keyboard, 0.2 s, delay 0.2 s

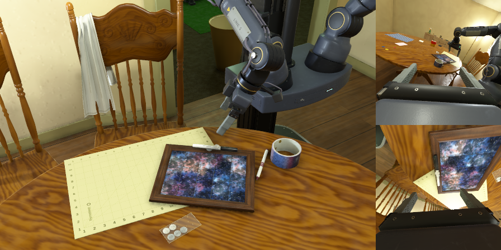R 87 640 866, -45 89 7, -15 0 -99, 110. L 646 569 1033, -81 7 -58, -58 -26 77, 110. Camera 779, -1 61 79, 100 2 0

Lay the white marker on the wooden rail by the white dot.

R> a1 f1 s1
